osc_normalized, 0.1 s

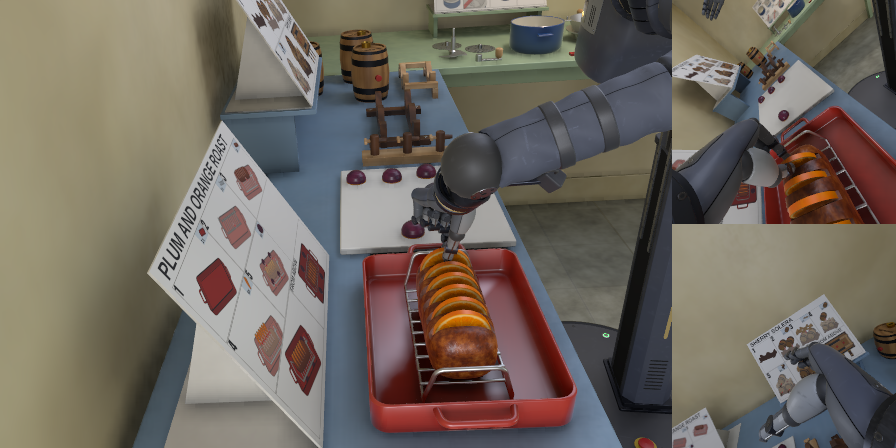R 480 -179 430, 42 84 -35, 90 -43 5, 96, tips 15 -12 123, 21 106 124, 4 106 125, -13 107 122, -28 104 102. L 391 489 112, 10 -8 -99, -17 98 -9, 0, tips 16 -38 125, 16 -56 126, 6 -45 64, -11 -42 58, -22 -41 52. Base. Camera 412 1250 591, 15 -86 -50, -99 -14 -6

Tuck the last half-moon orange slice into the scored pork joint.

[0.000, 0.000, 0.000, 0.000, 0.000, 0.000, -1.00, 0.000, 0.000, 0.000, 0.000, 0.000, 0.000, 0.000, 0.000, 0.000, 0.000, 0.000, 0.000, 0.000, 0.000, 0.000, 0.000, -0.006, -0.011, 0.000, 0.000, 0.000, 0.99, 0.000, 0.000, 0.000, 0.000, 0.000, 0.000, 0.000, 0.000, 0.000, 0.000, 0.000, 0.000, 0.000, 0.000, 0.000, 0.000, 0.000, 0.000]
